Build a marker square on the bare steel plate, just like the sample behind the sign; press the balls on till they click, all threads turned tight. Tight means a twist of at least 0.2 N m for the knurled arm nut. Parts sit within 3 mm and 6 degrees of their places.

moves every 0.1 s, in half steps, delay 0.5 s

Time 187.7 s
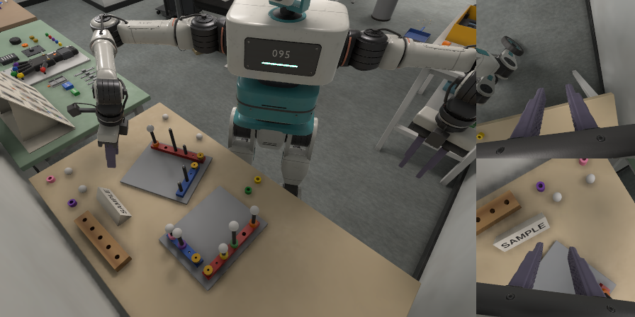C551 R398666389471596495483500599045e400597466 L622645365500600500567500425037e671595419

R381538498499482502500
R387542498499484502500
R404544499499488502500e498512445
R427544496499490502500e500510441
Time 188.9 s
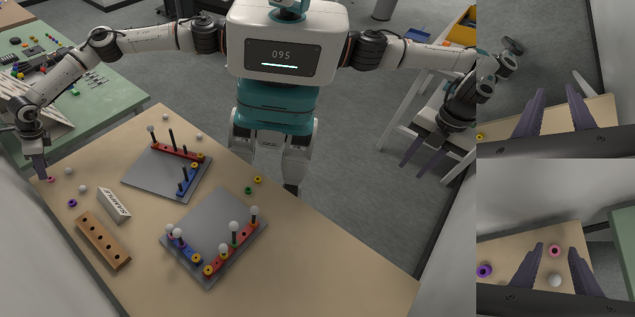C551 R332686391473595487456500590045e400602452 L622645365500600500567500425037e671596419

R503500499
hold
hold
hold
R500514500
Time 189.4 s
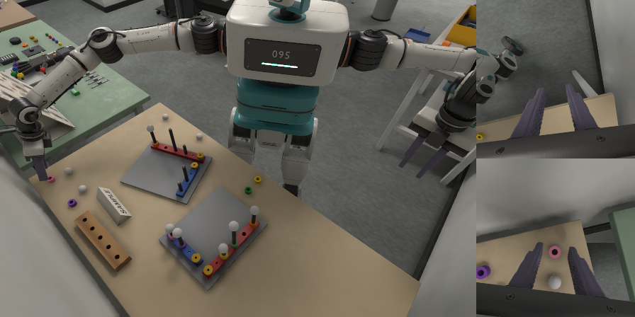C551 R331688391473595486455500589045e400602452 L622645365500600500567500425037e671596419

R499528502
R501536503
R500536500
R501528498
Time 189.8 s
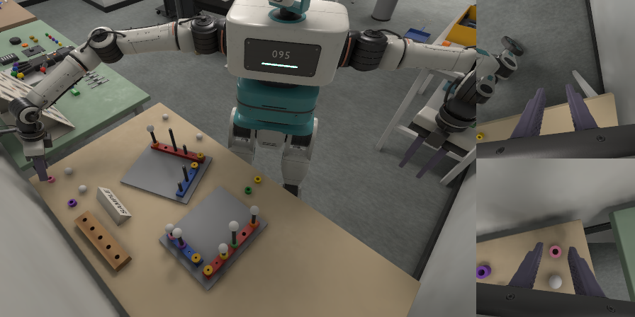C551 R332688391473595486455500589045e400602452 L622645365500600500567500425037e671596419

R501520498
hold
R500502500
hold
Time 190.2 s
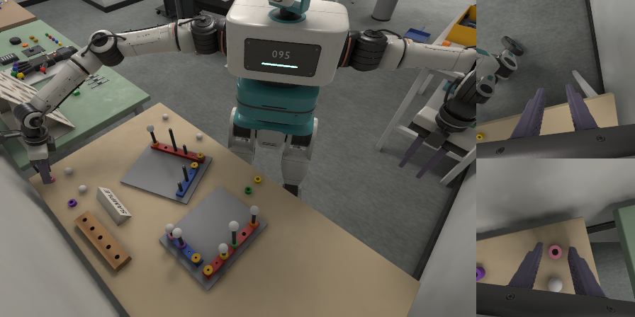C551 R332694391473595486455500589045e400604451 L622645365500600500567500425037e671596419

R500500500500500500475
hold
hold
hold
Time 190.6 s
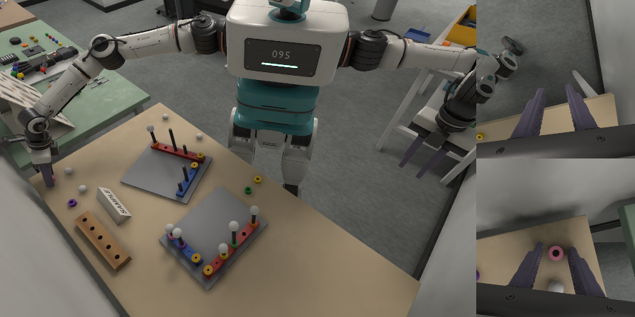C551 R332697391473595486455500589045e401606449 L622645365500600500567500425037e671596419

hold
hold
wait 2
R500486500
R504470500
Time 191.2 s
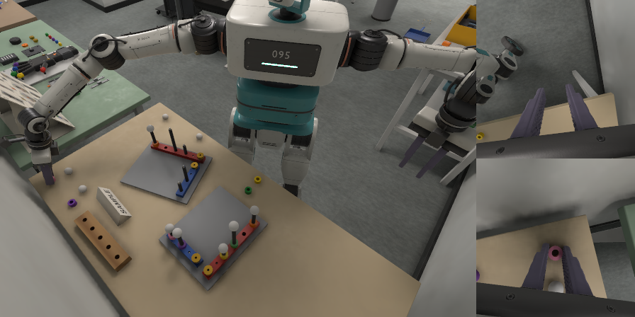C551 R332697391473595486455500589024e401606449 L622645365500600500567500425037e671596419

R521458498500498500500
R544452495500494500500
R574452491500488500500
R599454489501484498500
R613458486501482498500
R620466485501480498500
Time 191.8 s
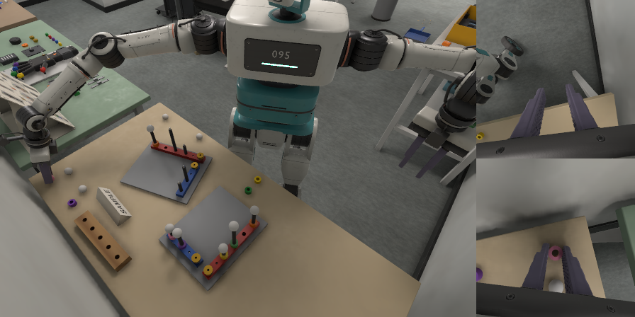C551 R332694391473595486455500589024e400604451 L622645365500600500567500425037e671596419

R622470486501480498500
R622474486501482498500
R622476486502480496500
R625480485502480496500
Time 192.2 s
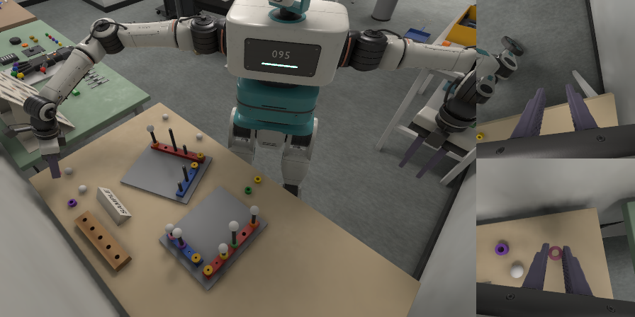C551 R347684389473595484448500585024e400599464 L622645365500600500567500425037e671596419

R625482485501480498500
R625484485501480498500
R624486487501480498500
R624488487501480498500
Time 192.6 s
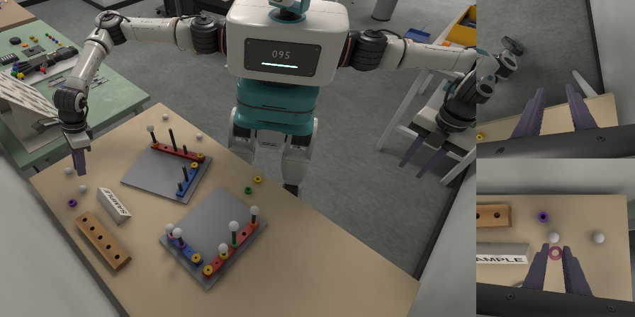C551 R373676386475595480436499577024e400597472 L622645365500600500567500425037e671596419

R625492485501480498500
R625494485501480498500e497498433 Le500498500
R622498486501480498500
R616502485501482498500
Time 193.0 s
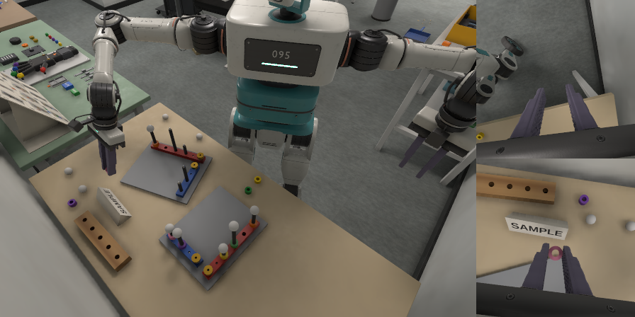C551 R397672383478595477426499568024e400597471 L622645365500600500567500425037e671596419

R601514490501484498500
R578520491501488498500
R548522495499492497500
R522522499
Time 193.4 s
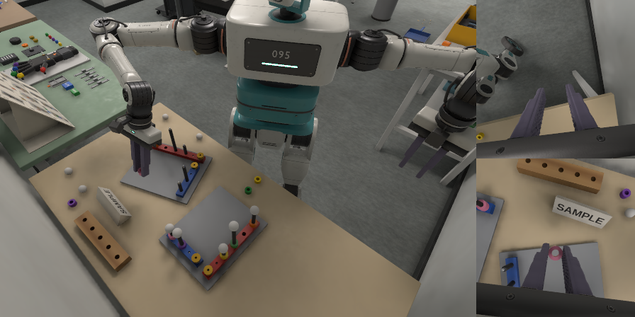C551 R429670379483595474416499554024e399598460 L622645365500600500567500425037e671595419

R509512500500498500500
R503504499
hold
hold
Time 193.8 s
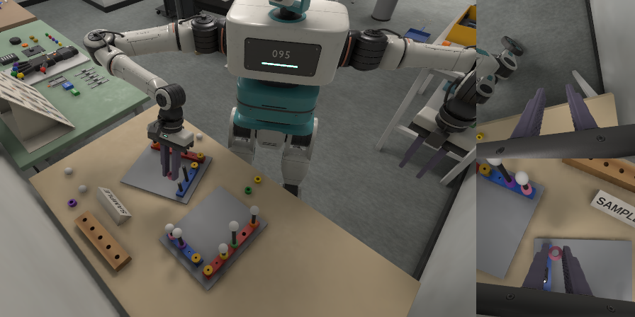C551 R450672377486595473410499544024e401600442 L622645365500600500567500425037e671595419

hold
hold
hold
R497498501
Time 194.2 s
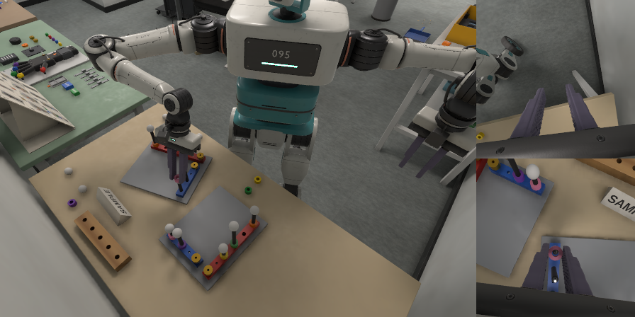C551 R454675376487595472409500542024e402601439 L622645365500600500567500425037e671595419

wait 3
R500506500
R500514500
R500516500
R500516500
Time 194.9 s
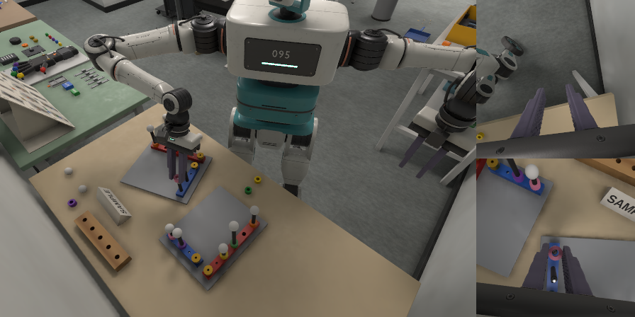C551 R453675377487595472409500542024e402601440 L622645365500600500567500425037e671595419

R500518500
R500520500
R500520500
R500522500e498500499
R500536500
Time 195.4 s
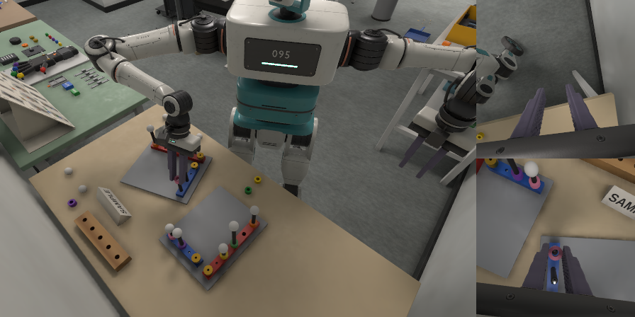C551 R453677377487595472409500542024e402602440 L622645365500600500567500425037e671595419

R500548500
R500542500
R500526500
hold
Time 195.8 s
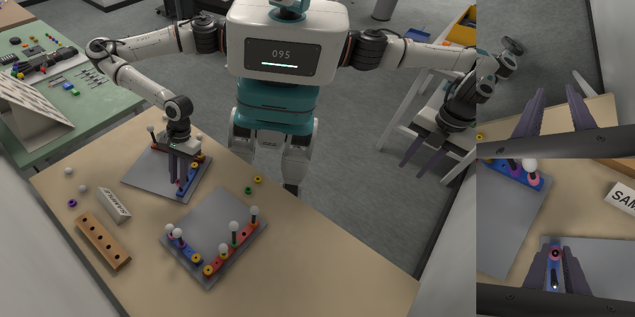C551 R453681377487595472409500542024e402604439 L622645365500600500567500425037e671595419

hold
hold
R500504500500500500511
hold
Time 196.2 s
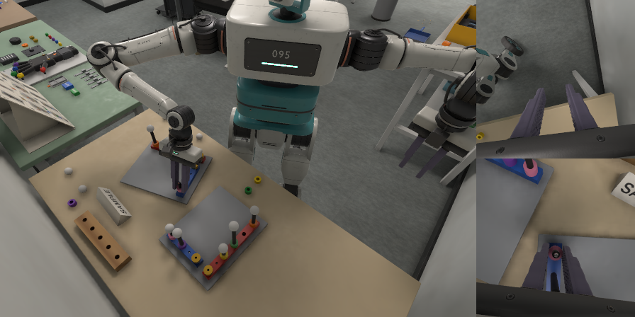C551 R453689377487595473409500542024e403606438 L622645365500600500567500425037e671595419

hold
hold
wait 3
R500498500
hold
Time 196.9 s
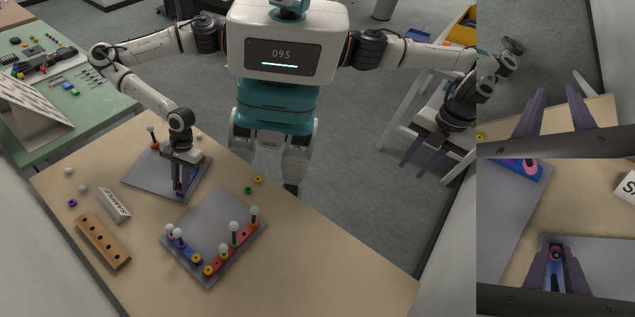C551 R453691377487595472409500542025e403607438 L622645365500600500567500425037e671595419

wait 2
R500486500
R500470500
R500448500
R498430499
R492430499
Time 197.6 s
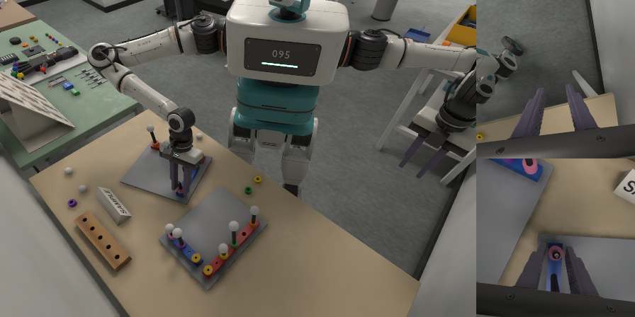C551 R453691377487595472409500542035e403607438 L622645365500600500567500425037e671595419

R481444498500498500510
R452462494500496500500
R421474491500494500500
R398484488500490500500
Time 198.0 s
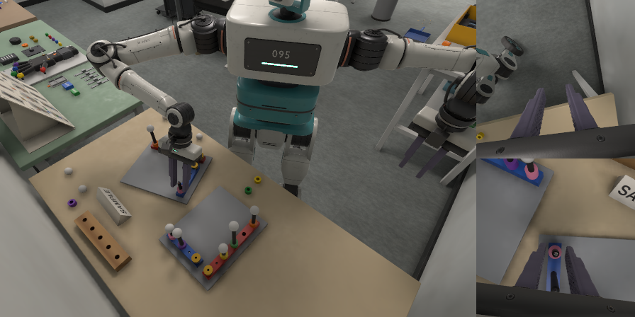C551 R453685377487595472409500542035e403605439 L622645365500600500567500425037e671595419

R386492485500490500500
R382500485500490500500
R381504487500488500500
R381506487499488502500
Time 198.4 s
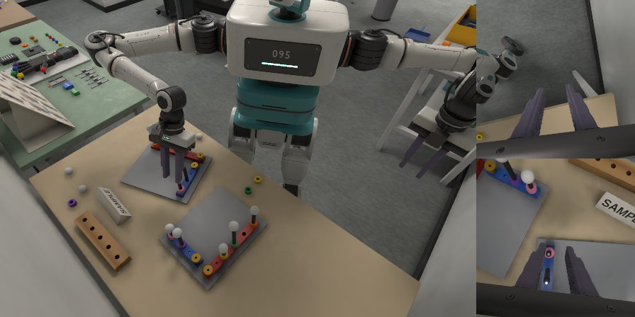C551 R448672376487595472408500540035e401600445 L622645365500600500567500425037e671595419

R382510485499490502500
R384514486499490502500
R384516486499488502500
R384520486499488502500
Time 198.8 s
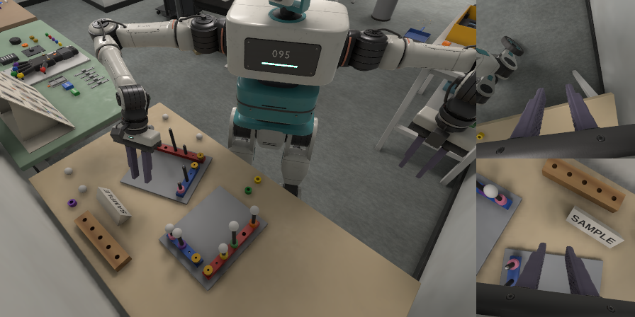C551 R427670373490595471406500535035e399598461 L622645365500600500567500425037e671595419

R384524486499490502500e497502466
R392528487499490502500e498504455
R405532489499492502500e500506450
R432540492501494503500
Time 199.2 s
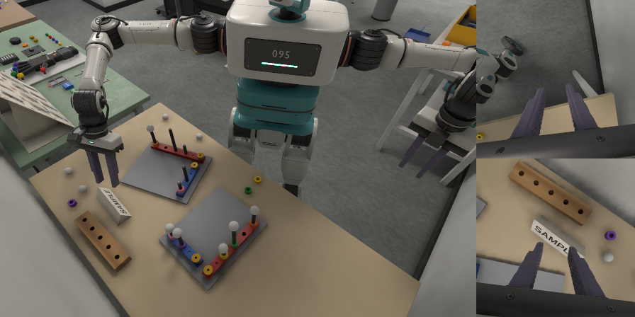C551 R397672370493595470403501526045e400598465 L622645365500600500567500425037e671595419

R459542493501496503500
R481538498
R494528499
R500514500499500502500
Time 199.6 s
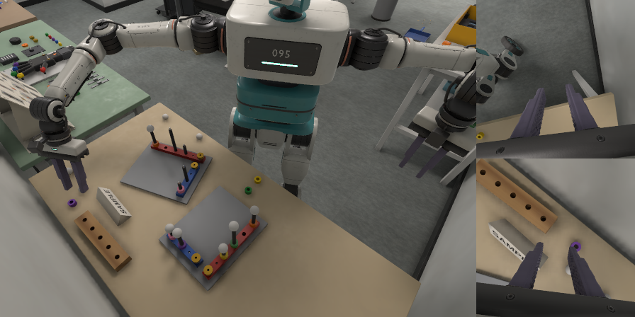C551 R372677367496595469402501518045e399599458 L622645365500600500567500425037e671595419

hold
hold
R499514502
R497530501
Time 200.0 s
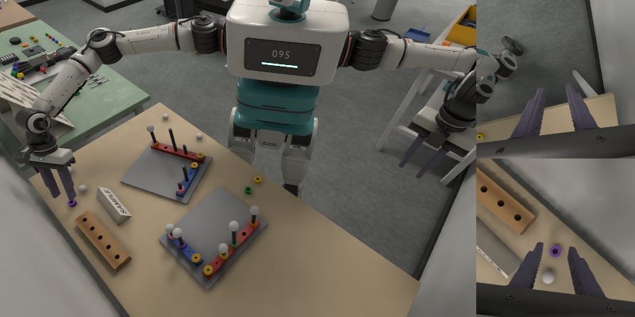C551 R362686366496595470401501514045e400602450 L622645365500600500567500425037e671595419

R500538500
R500536500
R500528500
R500518500
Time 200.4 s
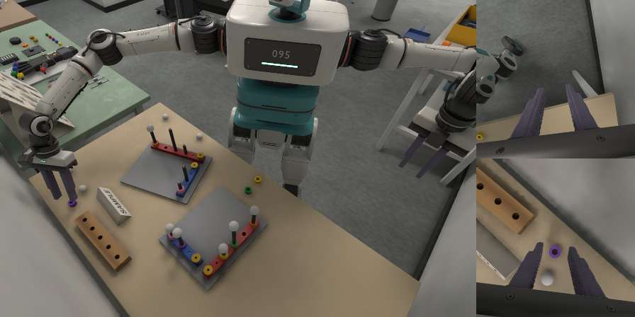C551 R362688366496595469401500514045e400602449 L622645365500600500567500425037e671595419

R500508500
R500502500
hold
R500500500500500500476
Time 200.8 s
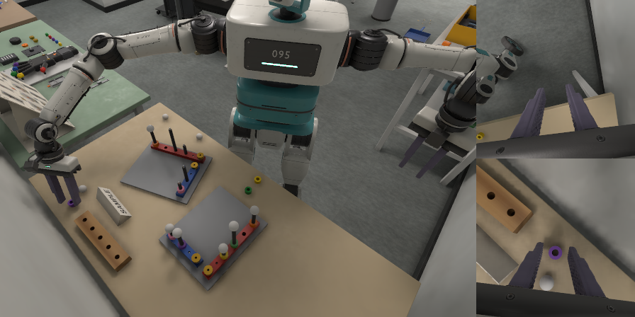C551 R361695366496595469401500514045e401604447 L622645365500600500567500425037e671595419

R500500500
hold
hold
hold
hold
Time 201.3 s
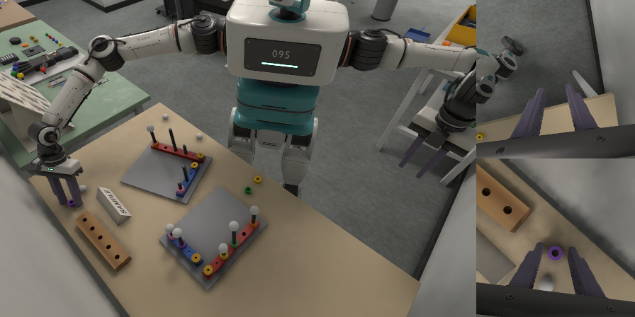C551 R361697366496595469401500514045e401605446 L622645365500600500567500425037e671595419

hold
hold
R500486500500500500497
R500468500
R500444500
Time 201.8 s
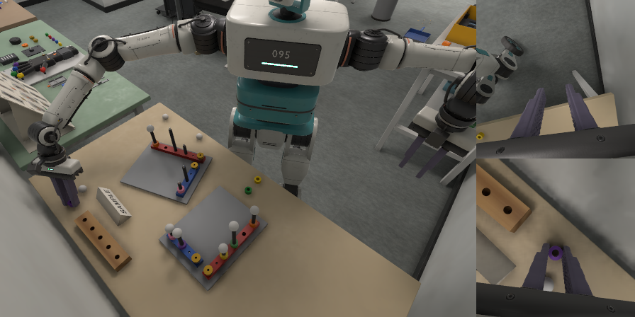C551 R361697366496595469401500514023e401605447 L622645365500600500567500425037e671595419

R504428502500498500500
R520432504500486500500
R541442507500470500500
R571450512501450498500
R598456517501434498500
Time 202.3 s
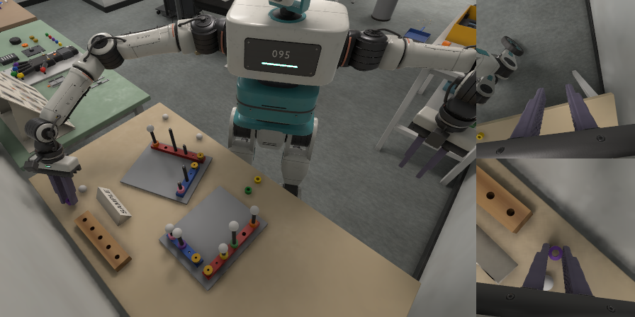C551 R361694366495595469401500514023e401604448 L622645365500600500567500425037e671595419

R609462522501426498500
R612466523501424498500
R612472523501422498500
R612474523501422498500
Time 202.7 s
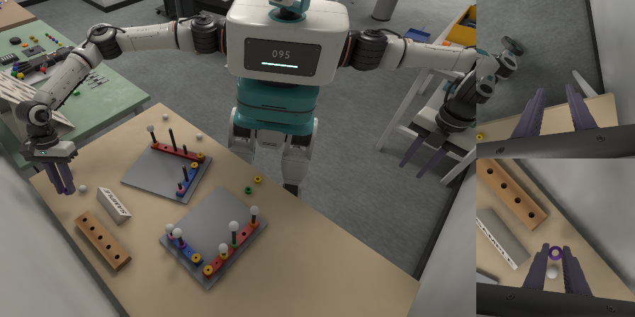C551 R368678367500595469400499498023e400600454 L622645365500600500567500425037e671595419

R611476525501422498500
R611480527501420498500
R611482525501420498500
R609484526501422498500e498496469
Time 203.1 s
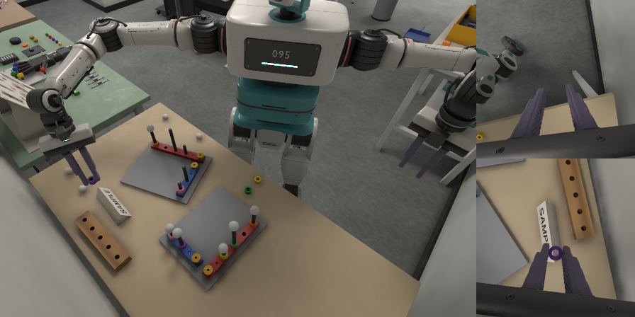C551 R392670372516595474416499445023e399598462 L622645365500600500567500425037e671595419

R606486527503424499500e500494461
R603490528503424499500e501498452
R602494525501424498500e503500444
R598498526501426498500e507498440
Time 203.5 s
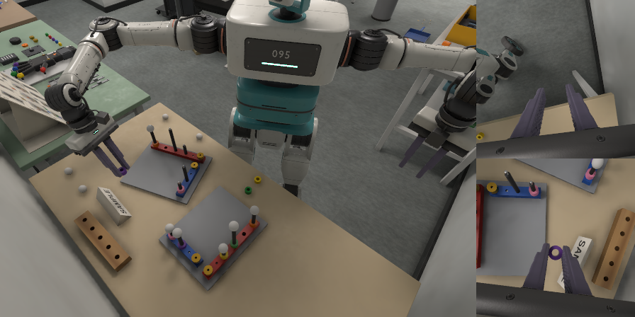C551 R413665377527595486455499411023e399598462 L622645365500600500567500425037e671595419

R584506524501436498500
R567514516501450498500
R543518510501468498500
R521518507501484498500
